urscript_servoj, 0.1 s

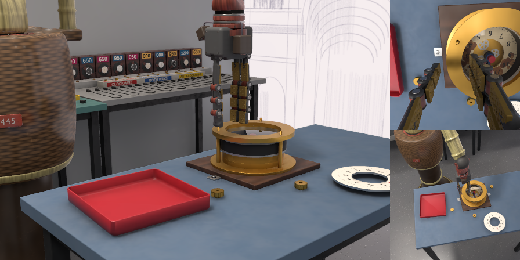R joints -43 33 31 84 0 32 28, 473 416 129, 0 0 -100, -26 97 0, 47. Torso joints 402. Camera 1341 -67 334, -88 41 -23, 43 90 -1
servoj([-0.7538, 0.5684, 0.5358, 1.4606, -0.0008, 0.5668, 0.4897])
rq_move(164)
set_torso([0.402])

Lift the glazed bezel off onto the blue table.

servoj([-0.7543, 0.5753, 0.5384, 1.4556, -0.0008, 0.5614, 0.4903])
